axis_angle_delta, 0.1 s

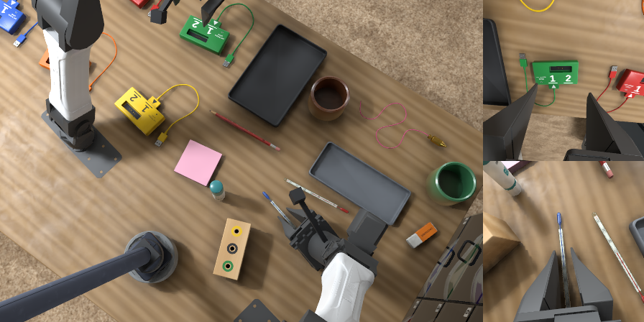R 250 -129 15, 0 57 -82, 100 0 0, 22. L 396 295 111, 1 0 -100, -10 99 0, 75. Camera 107 -165 1002, 16 18 -97, 71 -70 -1

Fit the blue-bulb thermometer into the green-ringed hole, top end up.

right position: 0.0 0.0 -0.1; rotation: 0.99 -0.13 0.09 0.1; gripper: 2.0
